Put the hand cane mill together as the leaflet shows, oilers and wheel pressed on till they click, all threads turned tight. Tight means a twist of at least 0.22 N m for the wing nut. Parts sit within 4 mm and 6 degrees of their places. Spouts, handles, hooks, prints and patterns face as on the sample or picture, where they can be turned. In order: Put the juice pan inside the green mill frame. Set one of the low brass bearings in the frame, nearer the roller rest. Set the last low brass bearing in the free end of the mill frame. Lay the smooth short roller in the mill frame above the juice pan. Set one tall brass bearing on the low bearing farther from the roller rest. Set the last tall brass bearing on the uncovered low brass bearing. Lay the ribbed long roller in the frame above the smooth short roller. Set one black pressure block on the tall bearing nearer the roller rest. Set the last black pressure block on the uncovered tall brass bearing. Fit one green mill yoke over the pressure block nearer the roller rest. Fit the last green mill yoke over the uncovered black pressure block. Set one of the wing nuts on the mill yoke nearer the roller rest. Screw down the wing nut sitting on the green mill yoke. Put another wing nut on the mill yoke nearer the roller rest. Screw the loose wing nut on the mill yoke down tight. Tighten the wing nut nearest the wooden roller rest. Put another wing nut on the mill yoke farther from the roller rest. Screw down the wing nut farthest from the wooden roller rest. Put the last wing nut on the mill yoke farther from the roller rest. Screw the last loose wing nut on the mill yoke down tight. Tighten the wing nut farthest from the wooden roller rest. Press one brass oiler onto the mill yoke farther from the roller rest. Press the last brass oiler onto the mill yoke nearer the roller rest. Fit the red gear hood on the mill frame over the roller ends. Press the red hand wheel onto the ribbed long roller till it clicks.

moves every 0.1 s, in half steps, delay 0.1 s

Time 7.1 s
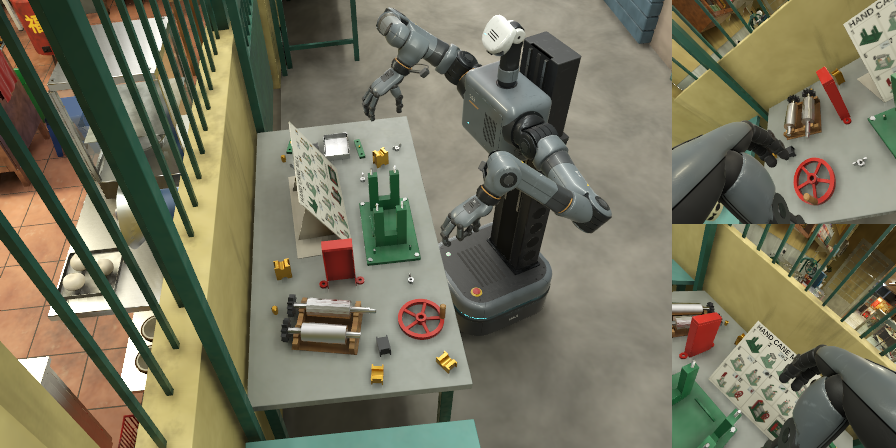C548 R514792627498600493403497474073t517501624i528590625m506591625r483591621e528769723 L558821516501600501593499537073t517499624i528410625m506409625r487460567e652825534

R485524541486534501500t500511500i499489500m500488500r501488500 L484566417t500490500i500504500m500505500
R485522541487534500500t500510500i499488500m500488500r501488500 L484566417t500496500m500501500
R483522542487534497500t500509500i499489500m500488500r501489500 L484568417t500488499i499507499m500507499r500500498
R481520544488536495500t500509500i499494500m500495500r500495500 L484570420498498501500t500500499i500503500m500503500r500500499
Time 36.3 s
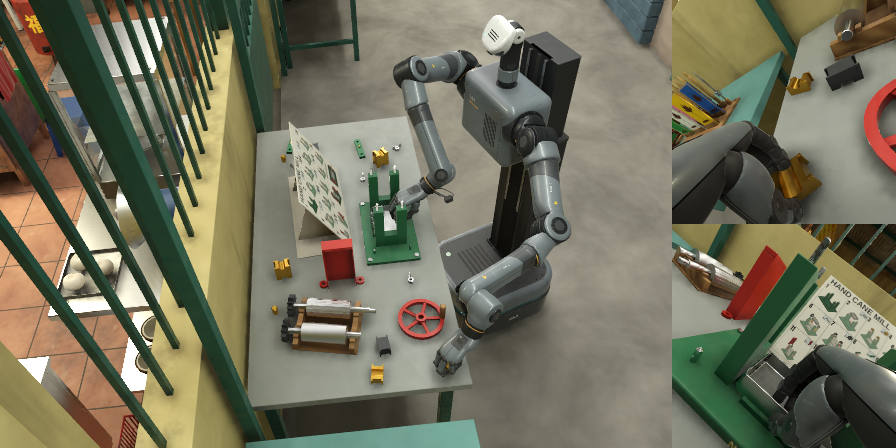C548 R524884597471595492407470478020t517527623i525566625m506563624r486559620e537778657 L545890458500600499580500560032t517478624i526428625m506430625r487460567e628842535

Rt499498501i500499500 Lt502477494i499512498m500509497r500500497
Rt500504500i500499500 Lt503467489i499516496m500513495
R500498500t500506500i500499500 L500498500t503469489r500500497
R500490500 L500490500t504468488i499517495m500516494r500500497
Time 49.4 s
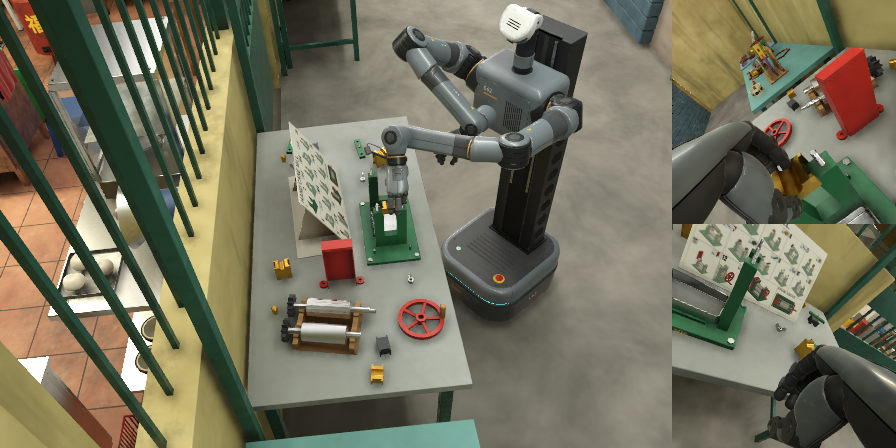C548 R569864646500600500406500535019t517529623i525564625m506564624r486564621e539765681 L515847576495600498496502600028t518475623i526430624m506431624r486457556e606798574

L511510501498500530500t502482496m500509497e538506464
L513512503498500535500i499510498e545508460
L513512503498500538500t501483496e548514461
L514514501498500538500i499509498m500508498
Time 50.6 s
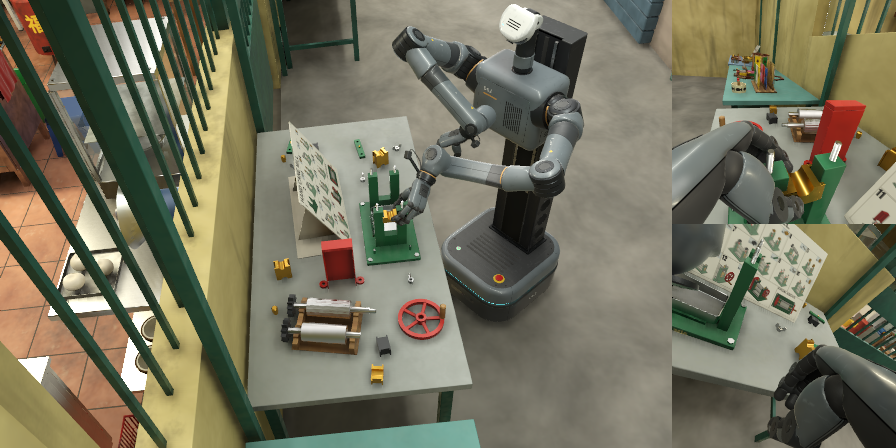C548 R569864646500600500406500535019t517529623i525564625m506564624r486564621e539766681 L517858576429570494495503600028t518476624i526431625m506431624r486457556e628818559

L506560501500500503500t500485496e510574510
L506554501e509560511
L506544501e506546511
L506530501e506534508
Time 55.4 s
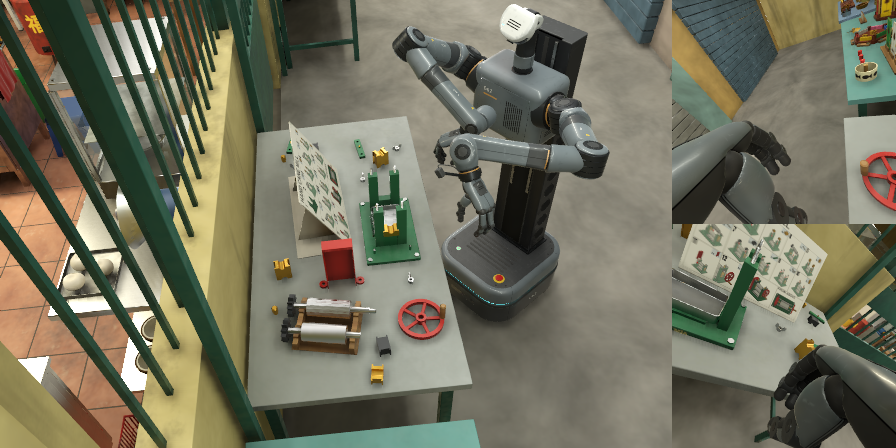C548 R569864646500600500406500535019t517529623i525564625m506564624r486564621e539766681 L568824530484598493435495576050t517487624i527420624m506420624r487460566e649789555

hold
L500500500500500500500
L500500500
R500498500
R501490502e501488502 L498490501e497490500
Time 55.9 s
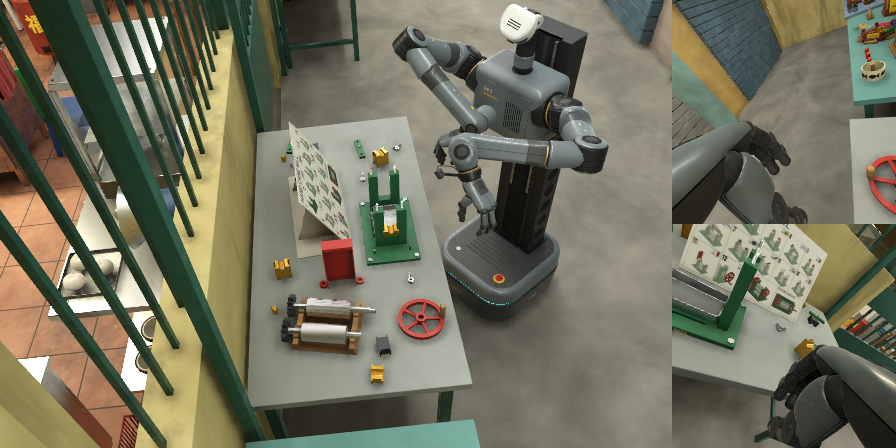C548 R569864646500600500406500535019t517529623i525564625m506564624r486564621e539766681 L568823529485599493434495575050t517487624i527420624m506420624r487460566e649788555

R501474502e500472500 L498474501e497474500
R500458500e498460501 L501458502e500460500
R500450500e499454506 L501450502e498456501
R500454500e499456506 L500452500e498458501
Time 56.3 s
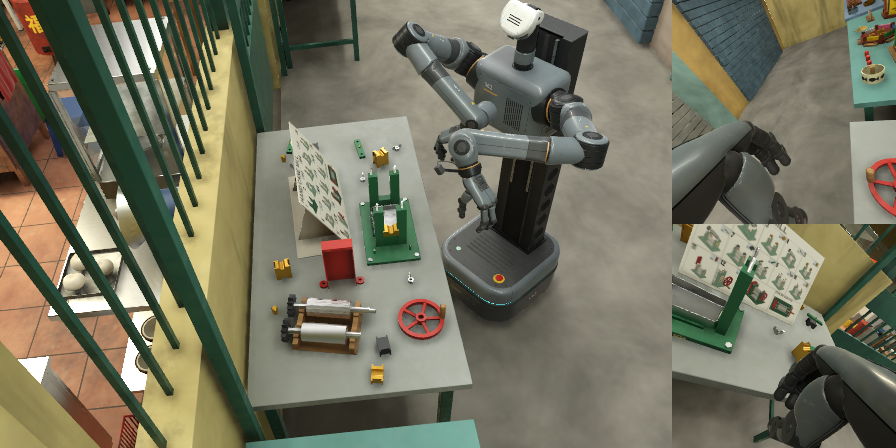C548 R569857646500600500406500535019t517529623i525564625m506564624r486564621e539758682 L568816530485599493434495575050t517487624i527420624m506420624r487460566e649781556

R500458500e500460503 L498458501e497460500
R500464500e499462498 L500464500e500462500
R500476500e499468493 L500476500e502468499
hold
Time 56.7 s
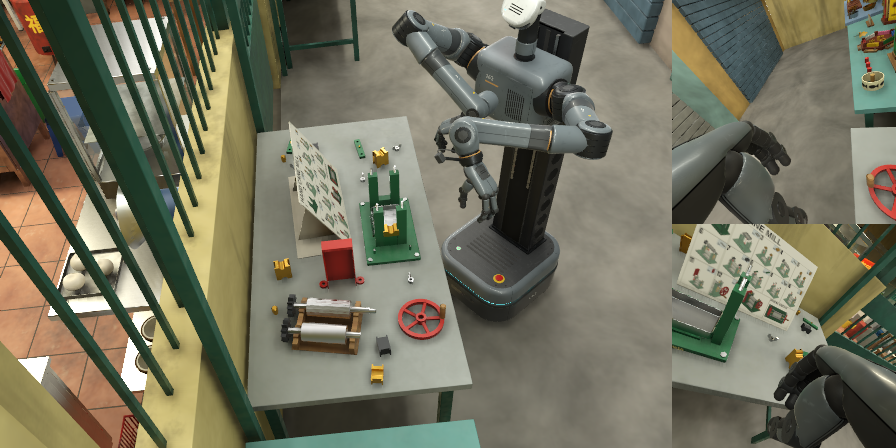C548 R569848646500600500406500535019t517529623i525564625m506564624r486564621e539750681 L568807530485599493434495575050t517487624i527420624m506420624r487460566e649772555

R500500500
hold
hold
hold
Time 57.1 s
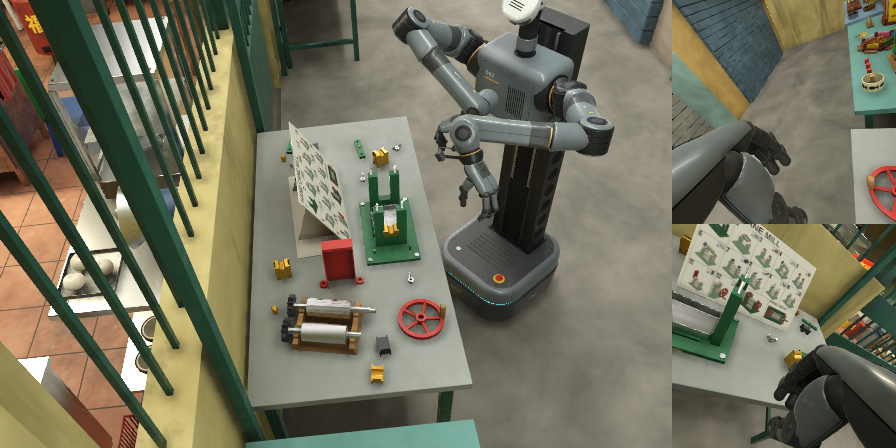C548 R569848646500600500406500535019t517529623i525564625m506564624r486564621e539749681 L568807529485599493434495575050t517487624i527420624m506420624r487460566e649772555

B500500503
B500500512
R500500500 B500500526
R502500499 L503500497 B500500541
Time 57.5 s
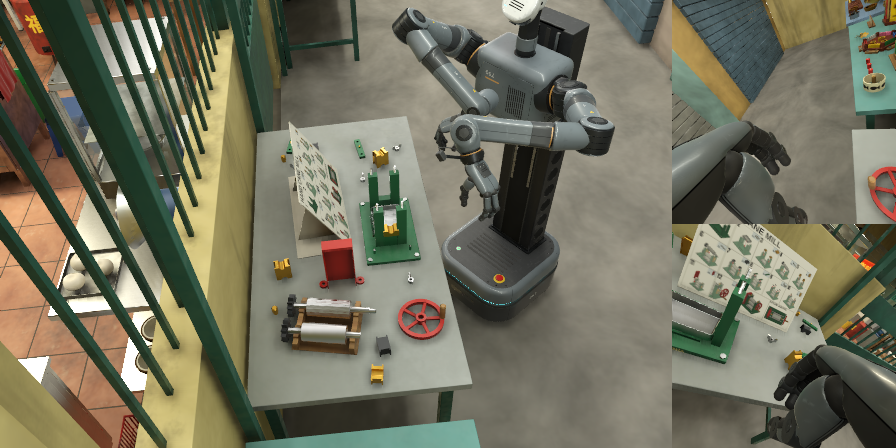C548 R570848645500600500406500533019t517529623i525564625m506564624r486564621e539749678 L571807528485599493433495574050t517487624i527420624m506420624r487460566e653772556

B500500554
L506500498 B500500563
L504500499 B500500569
B500500572
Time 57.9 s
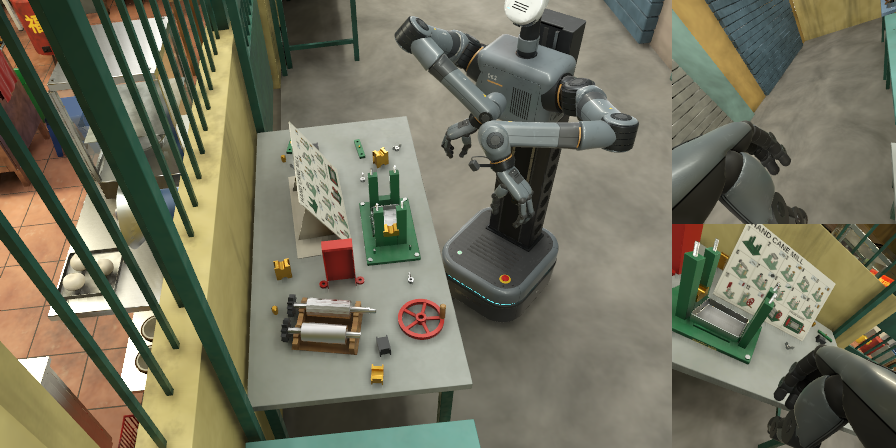C548 R577848633500600500401500517019t517529623i525564625m506564624r486564621e541750659 L598807518486599490422495562050t517487624i527420624m506420624r487460566e676772560

R500500500 L501498502 B500500574
B500500573
B500500568
B500500560
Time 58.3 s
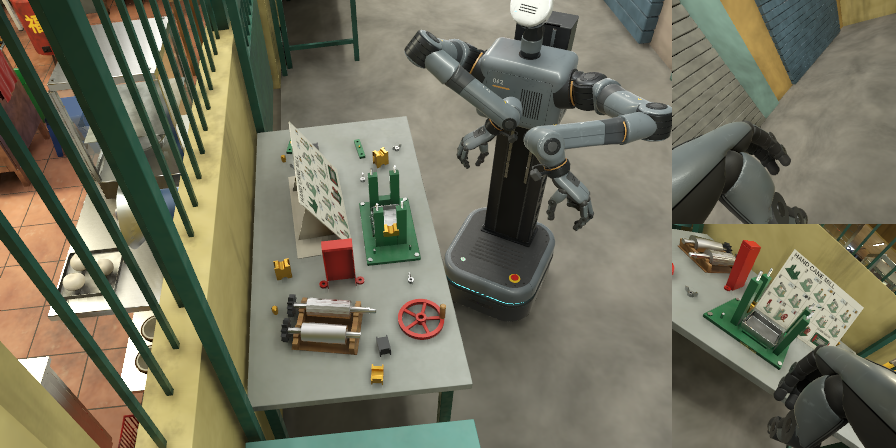C548 R588848621500600500400500498019t517529623i525564625m506564624r486564621e546750643 L630807513488599488411495546050t517487624i527420624m506420624r487460566e696772567

B500500551
B500500539
L496500501 B500500526
L494500499 B500500511
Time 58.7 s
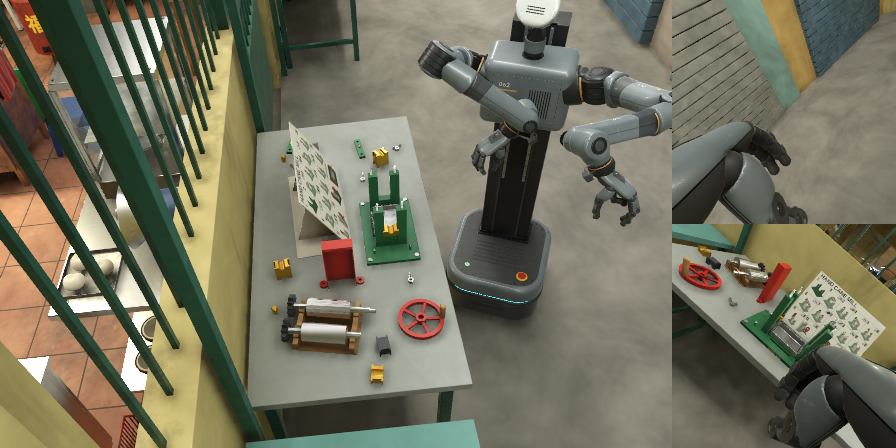C548 R598848614500600500402500482019t517529623i525564625m506564624r486564621e554750628 L658807513490599486405495531050t517487624i527420624m506420624r487460566e713772578

R497500503 L493500501 B503500502
B509500498
B518500499
B526500499
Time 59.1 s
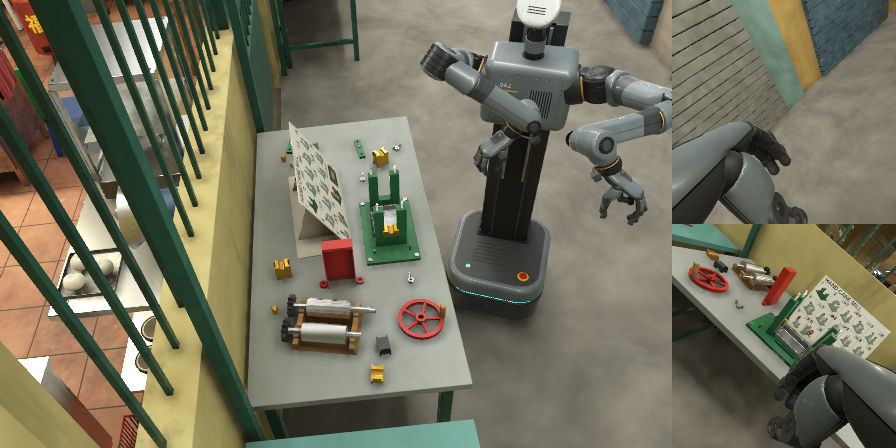C548 R599848612500600500402500480019t517529623i525564625m506564624r486564621e554750625 L660807513490598486404495529050t517487624i527420624m506420624r487460566e715772577

B533500500
B539500500
B546500500
B552500500
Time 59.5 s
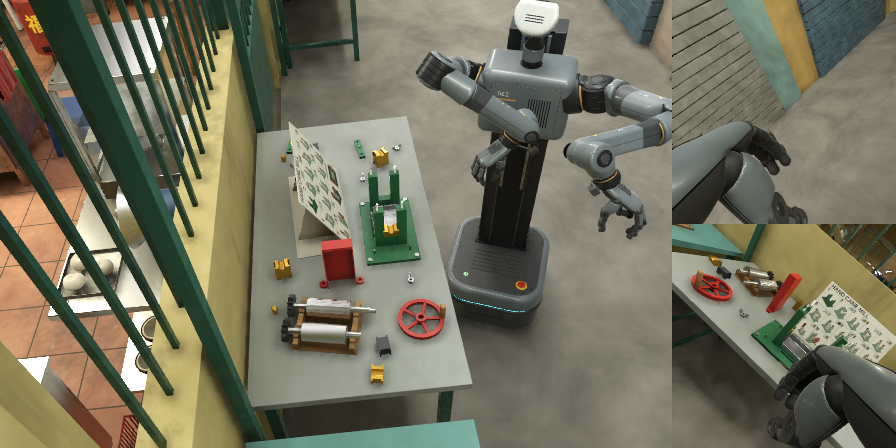C548 R593848596500600500402500480019t517529623i525564625m506564624r486564621e548750607 L654807497491599486404495529050t517487624i527420624m506420624r487460566e708772559

R497500497 B557500500
B560500500
B564500500
B566500500
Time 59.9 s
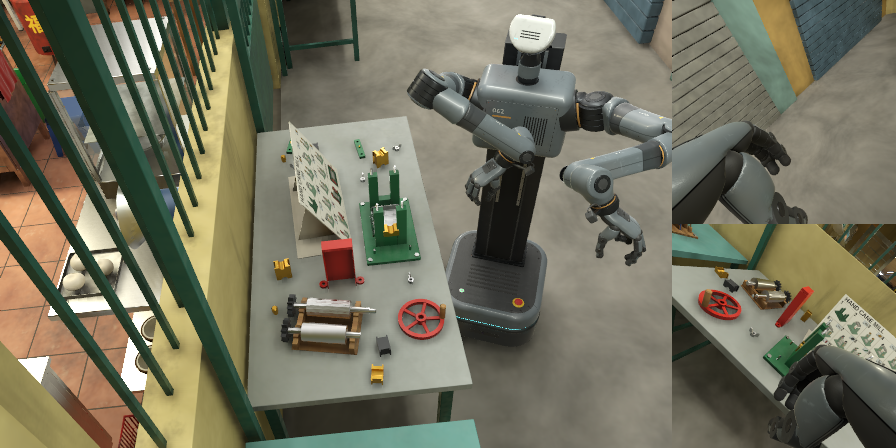C548 R584848572500600500402500480019t517529623i525564625m506564624r486564621e539749582 L645807473491599486404495529050t517487624i527420624m506420624r487460566e699772535

B568500500
B568500499
B568500499
B567500500
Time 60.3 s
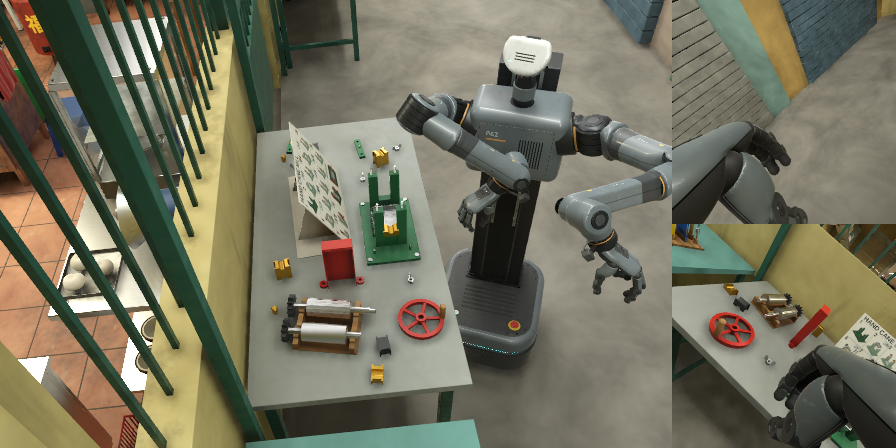C548 R574848545500600500402500480019t517529623i525564625m506564624r486564621e528749555 L635807445491599486404495529050t517487624i527420624m506420624r487460566e688772507

B564500500
L501498502 B561500500
B557500500
B552500500
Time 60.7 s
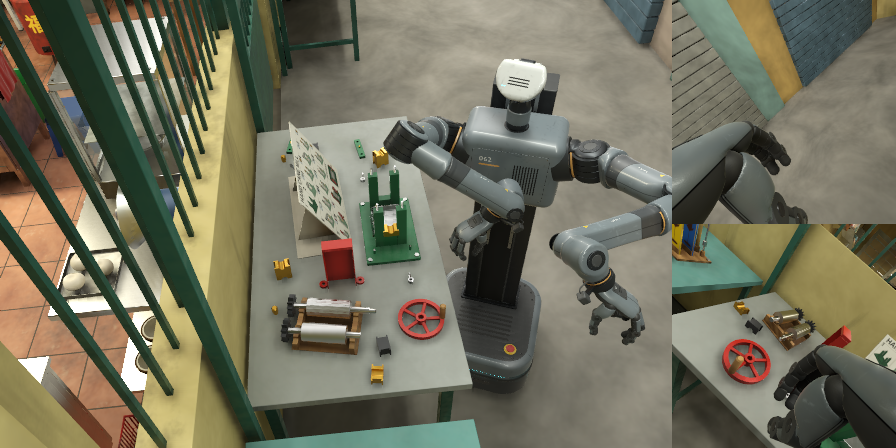C548 R565848518500600500402500480019t517529623i525564625m506564624r486564621e519749529 L625807419491599486404495529050t517487624i527420624m506420624r487460566e679772481

B546500500
B540500500
B533500500
B526500500
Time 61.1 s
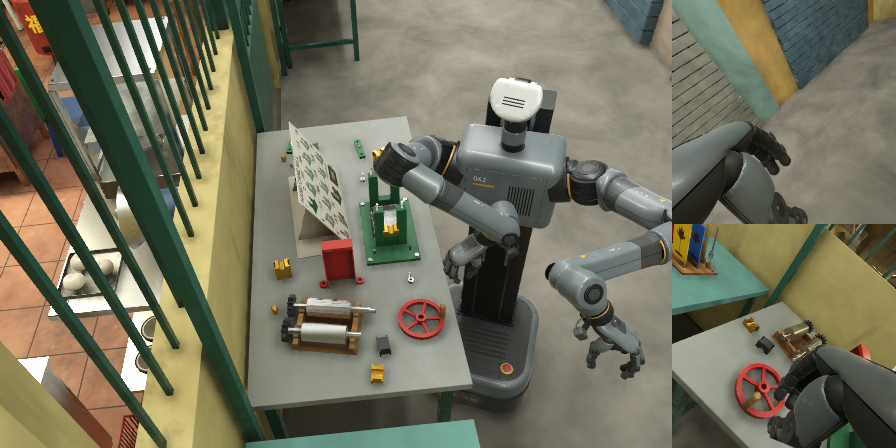C548 R558848500500600500402500480019t517529623i525564625m506564624r486564621e513749513 L618807401491599486404495529050t517487624i527420624m506420624r487460566e673772464

B518500500
B510500500
B504500497
B500500485
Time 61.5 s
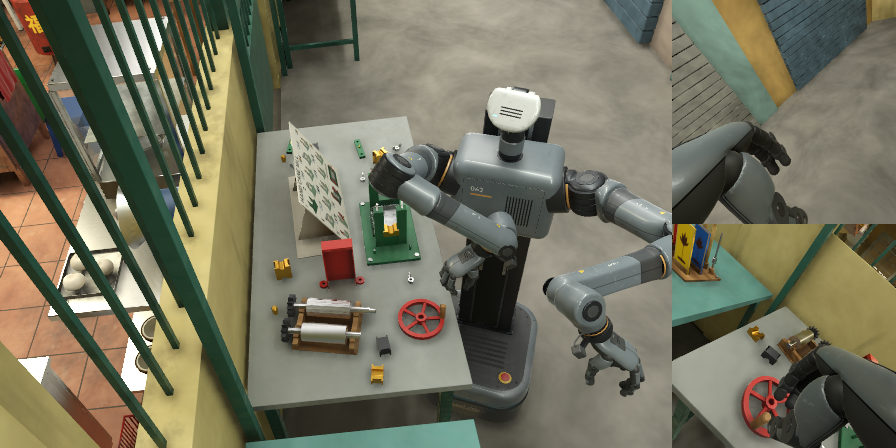C548 R555848493500600500402500480019t517529623i525564625m506564624r486564621e511750508 L616807394491599486404495529050t517487624i527420624m506420624r487460566e671772459

B499500467
L496500501 B500500450
L490500500 B500500440
B500500437
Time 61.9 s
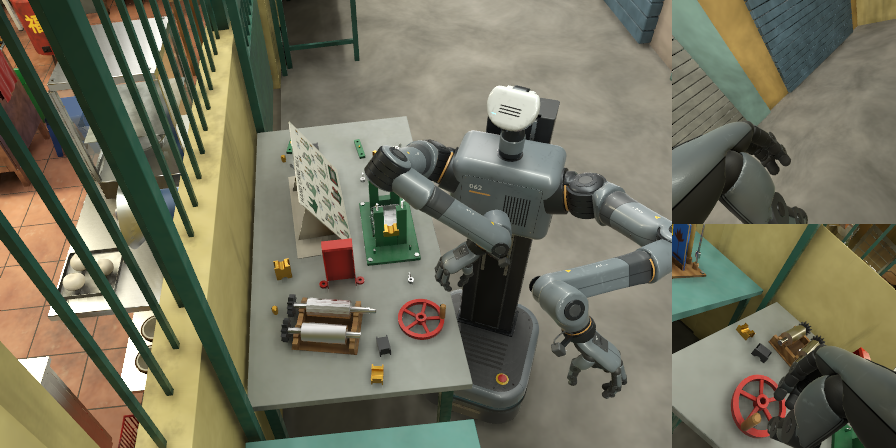C548 R549848499500600500400500491019t517529623i525564625m506564624r486564621e505749519 L599807394489598487408495539050t517487624i527420624m506420624r487460566e657772451

R498500501 B500500441
B500500452
B500500469
B500500488
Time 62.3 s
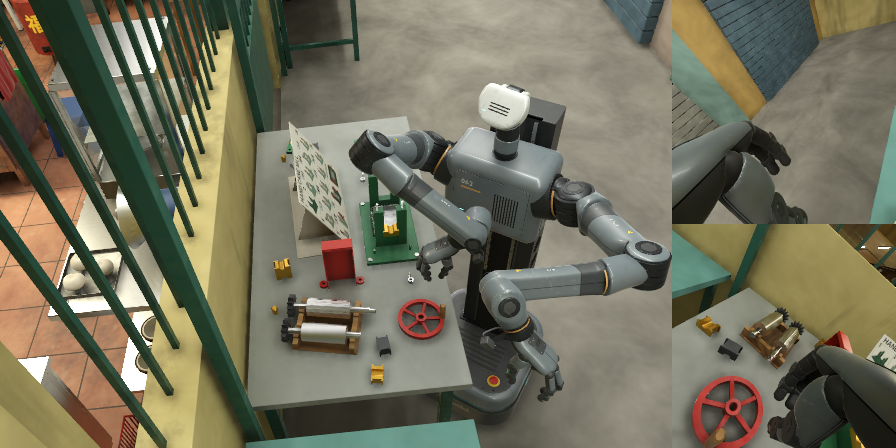C548 R538848508500600500400500507019t517529623i525564625m506564624r486564621e499749534 L570807396487599489416495554050t517487624i527420624m506420624r487460566e639772443

R503500497 L505502496
hold
L504500499
hold
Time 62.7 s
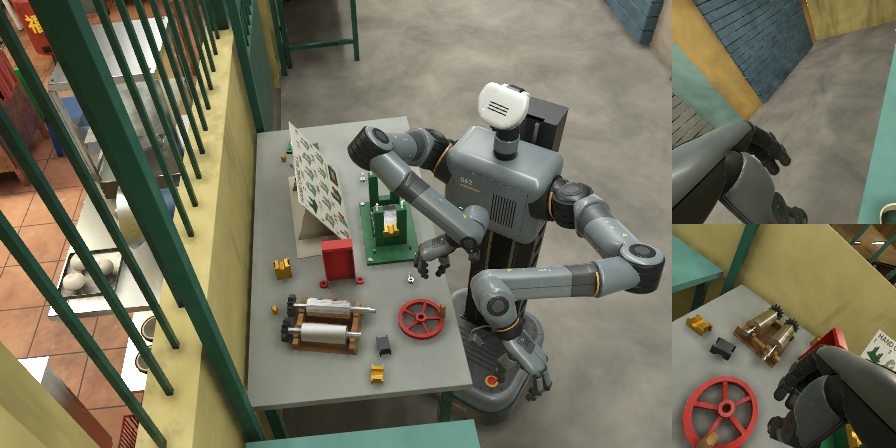C548 R538848508500600500400500508019t517529623i525564625m506564624r486564621e499750534 L569807396487599489416495554050t517487624i527420624m506420624r487460566e640772443

hold
hold
L500500500
hold
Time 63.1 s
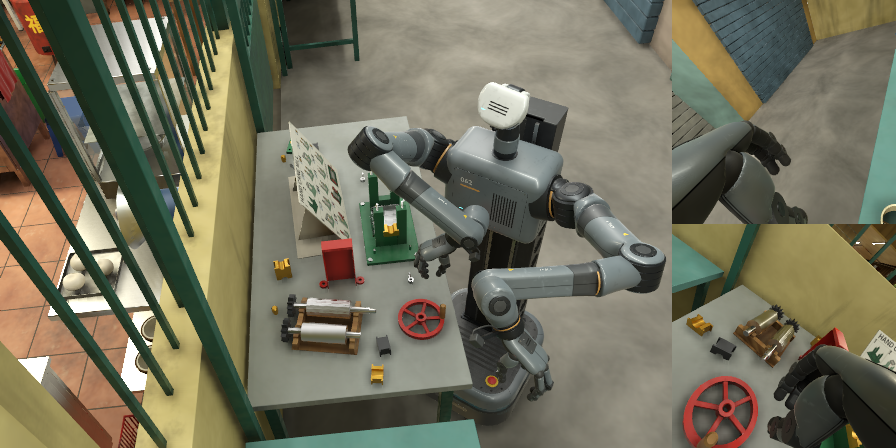C548 R538848508500600500400500508019t517529623i525564625m506564624r486564621e499750534 L569807396487599489416495554050t517487624i527420624m506420624r487460566e640772443

hold
hold
Lt500502500i500496501m500498500r500500501
Lt499510501i501487502m500491502r500501514
Lt500519500i502483501m500482502r500492537
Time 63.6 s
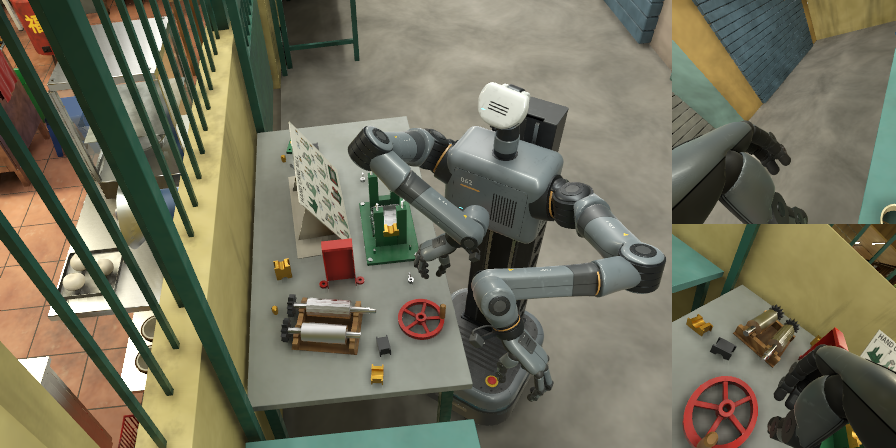C548 R538848508500600500400500508019t517529623i525564625m506564624r486564621e499750534 L569807396487599489416495554058t517490624i527414626m506417625r487461570e640772443

Lt500522498i502480498m500478500r497456552
Lm500482498r495439539
Lt500508498i501493498r496449515
Lm500496499r498473500
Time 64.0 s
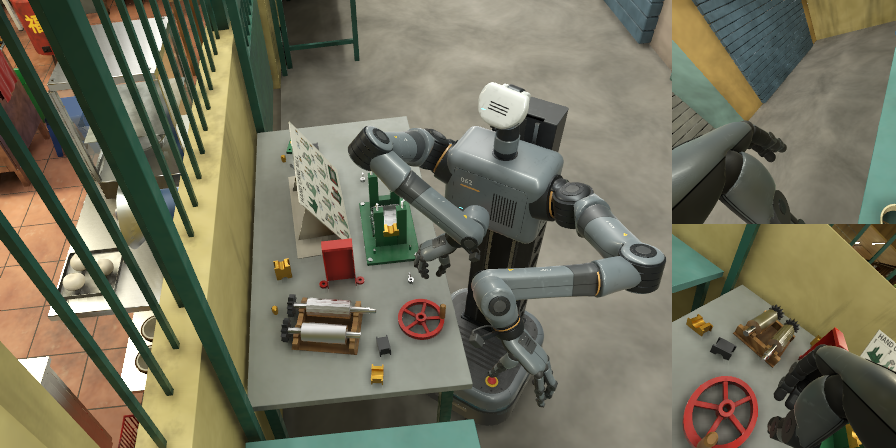C548 R538848508500600500400500508019t517529623i525564625m506564624r486564621e499750534 L569807396487599489416495554096t517511623i529395624m506395625r484412623e640772443

Lr499487498
hold
Rt500496501i501506502m500502501r500499500
Rt500483503i502520503m500513503r501489493
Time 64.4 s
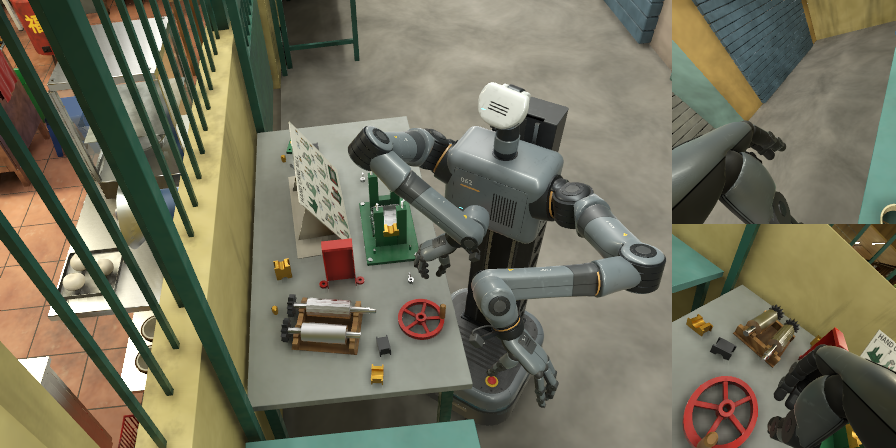C548 R538848508500600500400500508019t517529623i525564625m506564625r486564621e499750534 L569807396487599489416495554096t517513622i529394624m506393624r482393621e640772443

Rt500469501i503530501m500528502r502477475
Rt500465497i503533496m500536499r501477456
Rt500474496i502523496m500529498r500490458
Rm500516498r499501475
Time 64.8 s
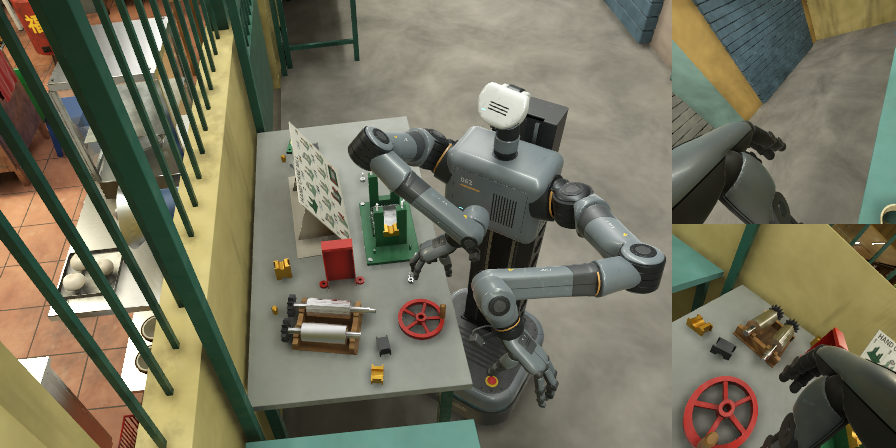C548 R538848508500600500400500508086t517496624i528599625m506597626r487538585e499750534 L569807396487599489416495554096t517513622i529394624m506393624r482393621e640772443

Rr500501490
Rm500502499r500500496
hold
hold
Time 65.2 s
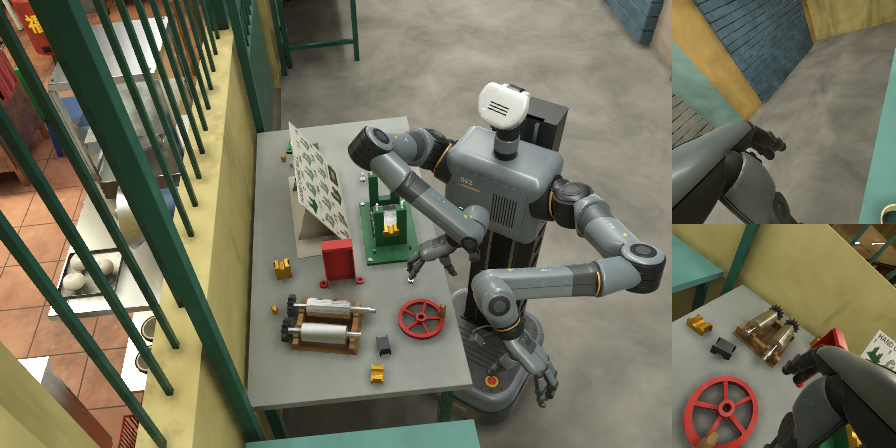C548 R538848508500600500400500508096t516487622i529607623m506607625r487540567e499750534 L569807396487599489416495554096t517513622i529394624m506393624r482393621e640772443

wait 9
R494504492t500508502i499491502m500495500
R483510483t500514502i499485502m500490500
R471518467t500514502i499485501m500488500
R459522453i499489500m500488500
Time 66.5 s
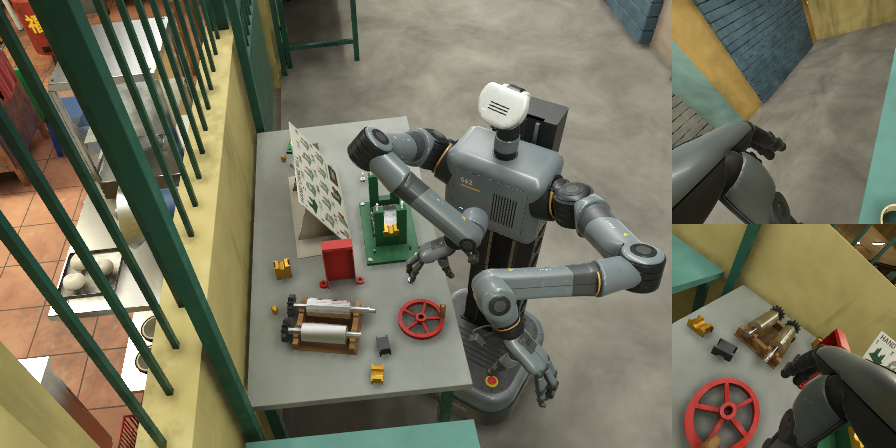C548 R537849507500600500400500508090t516493623i528598625m506602625r487540567e499750534 L569807396487599489416495554096t517513622i529394624m506393624r482393621e640772443

R449528441i499490499m500488500
R443534433i499490500m500488500
R440534430t500487498i500496500m500489500
R439534429498502501500i500496500m500495500
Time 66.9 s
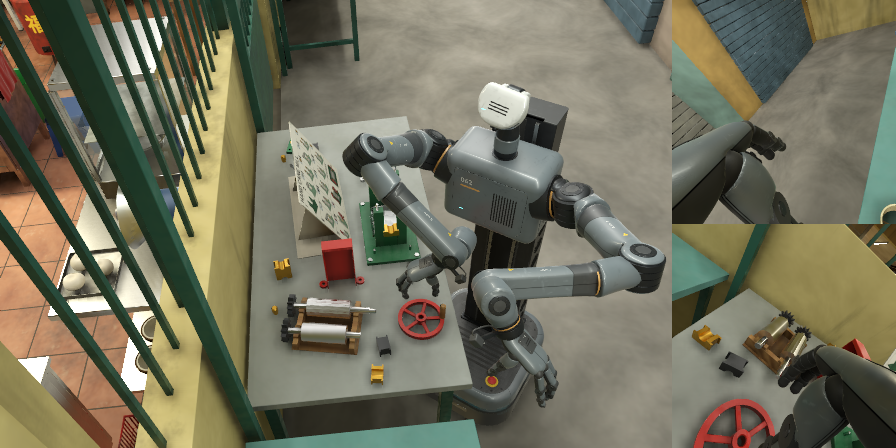C548 R525856492500600501400500508064t517503624i527582625m506585625r487540567e494757533 L569807396487599489416495554096t517513622i529394624m506393624r482393621e640772443

R439534429t500497500i500500499m500501500
R442534429t500513501i500496500m500499500r500500499e500528482
R443536430t500502500i500499500m500497500r500500499
R443538430500502500500t500504499r500500501
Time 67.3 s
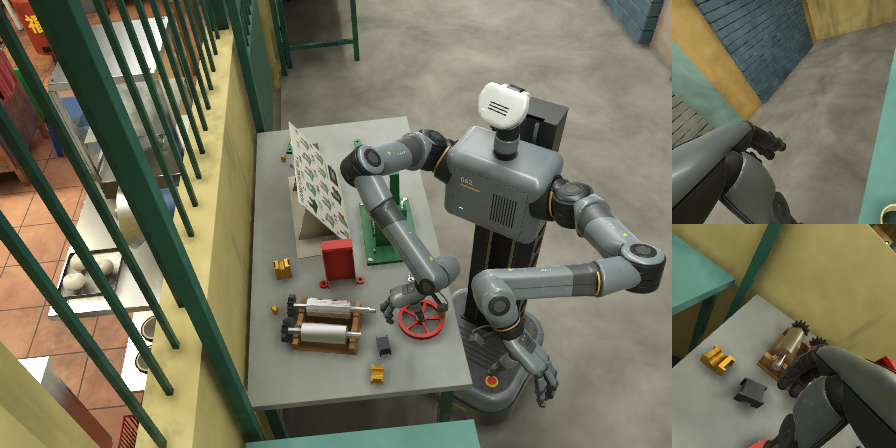C548 R512864477500600500400500509063t517501625i526579624m506582625r487540566e494764529 L569807396487599489416495554096t517513622i529394624m506393624r482393621e640772443

R443542433t500505499r500500501
R447544435t500509499
R453544443497500500500t500510500
R462542454t500504500i500498500m500498499r500500499
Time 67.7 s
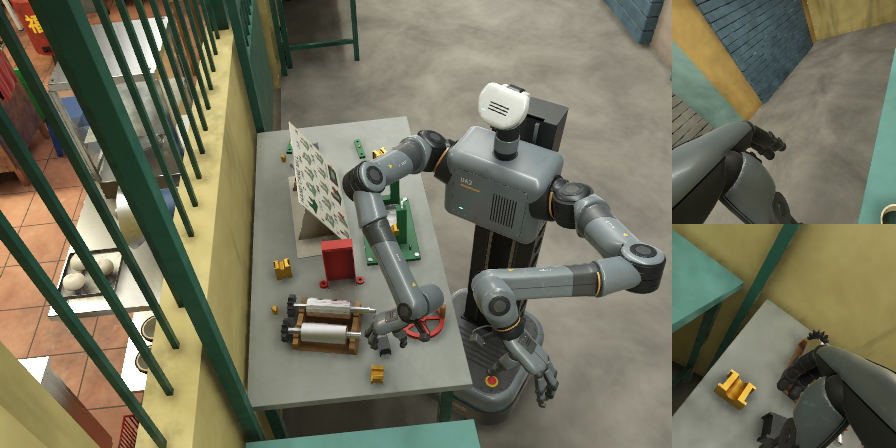C548 R501872464500600501400500510057t517505624i526579624m506579625r487540567e494772525 L569807396487599489416495554096t517513622i529394624m506393624r482393621e640772443

R476534468t501516499i499492499m500492498r500500497
R488522482t500504500i500501500m500501500r500500499
R495510491t500509499i500498500m500498500
Rt500497500i500504500m500505501r500500502
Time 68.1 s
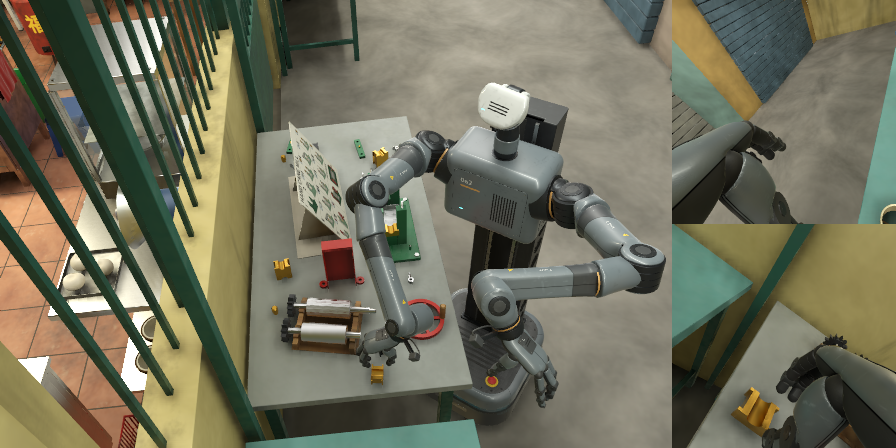C548 R495879456500600500400500510041t517517623i526575624m506575623r487540565e495779521 L569807396487599489416495554096t517513622i529394624m506393624r482393621e640772443

Rt500497500r500500501
Ri500503500
Rm500501500
hold
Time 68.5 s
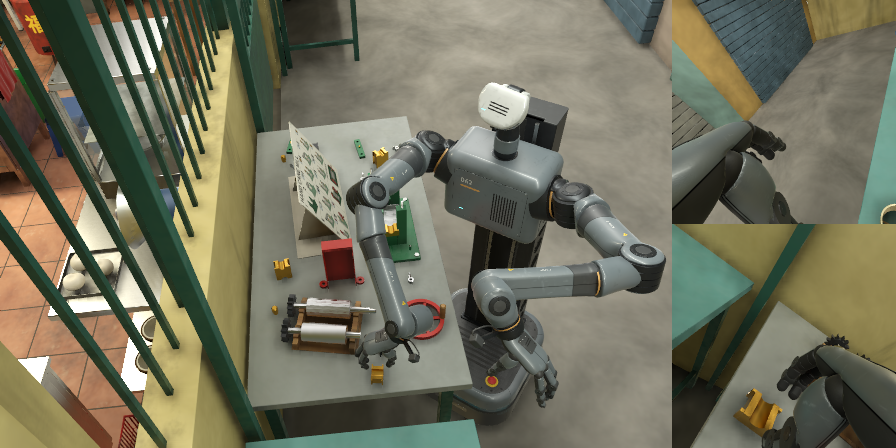C548 R495880456500600500400500510048t517515623i526579624m506579624r487540567e496780521 L569807396487599489416495554096t517513622i529394624m506393624r482393621e640772443

R500504500
R499510498
R499520498500502500500
R499528498
R499532498
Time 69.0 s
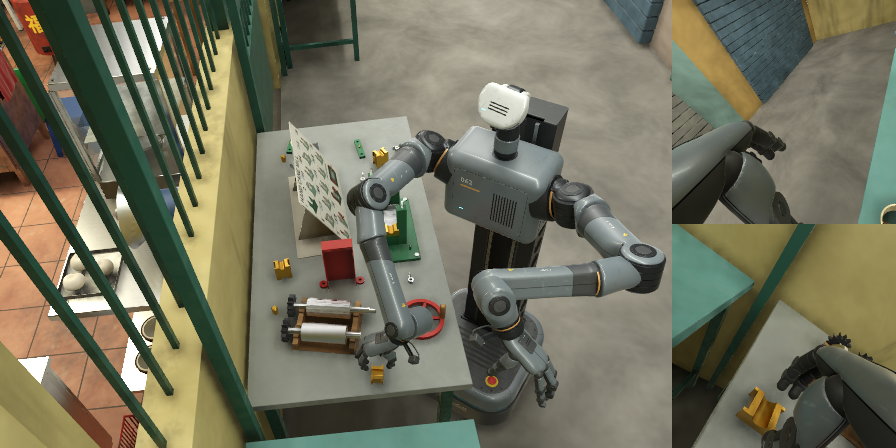C548 R495883456500600500401500511048t517514623i526579624m506579624r487540567e496783520 L569807396487599489416495554096t517513622i529394624m506393624r482393621e640772443

R500530500
R500522500
R501516502
R500510500
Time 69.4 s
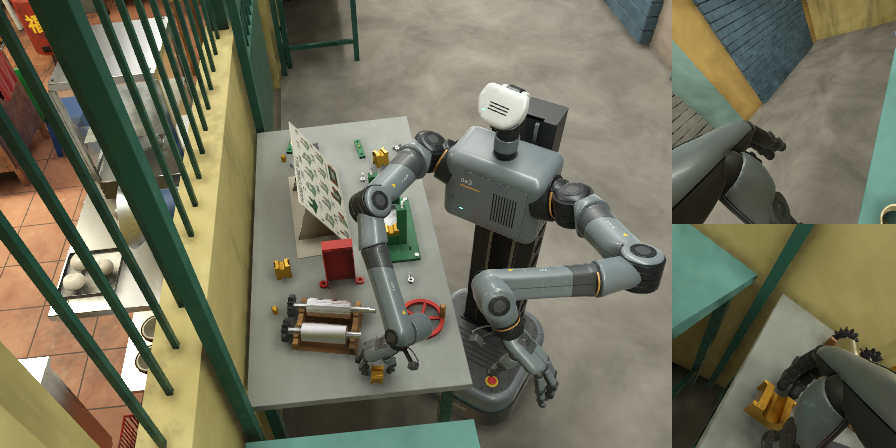C548 R495889455500600500401500511048t517514623i526579624m506579624r487540567e497786519 L569807396487599489416495554096t517513622i529394624m506393624r482393621e640772443

hold
R500500500
Rt500503500i500497500m500498500
Rt500505500i500495500m500495500
